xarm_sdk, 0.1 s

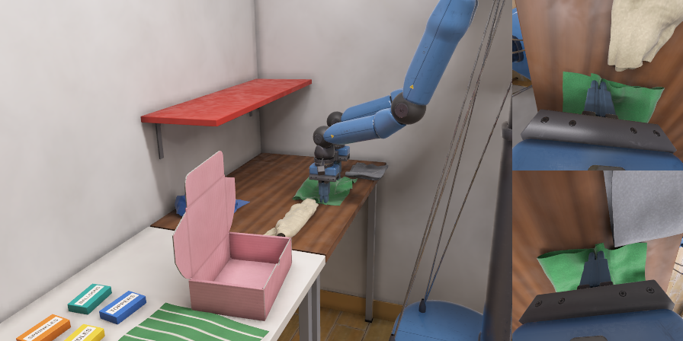R 504 -147 15, 0 0 -100, -100 0 0, 2. L 478 96 15, 0 0 -100, 100 0 0, 2. Base. Camera -3 1627 642, 41 -86 -31, -91 -42 -5
right.set_servo_cartesian([504.3, -146.8, 15.1, -179.9, 0.1, -89.9])
right.set_gripper_position(22)
left.set_servo_cartesian([477.9, 96.4, 14.7, -180.0, -0.2, 90.1])
left.set_gripper_position(22)
base.move(0.0, 0.0, 0.0)

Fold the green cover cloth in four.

right.set_servo_cartesian([504.4, -146.8, 8.8, -180.0, 0.1, -89.9])
right.set_gripper_position(113)
left.set_servo_cartesian([478.0, 96.5, 9.4, -179.9, -0.1, 90.1])
left.set_gripper_position(158)
base.move(0.3, 0.0, 0.0)
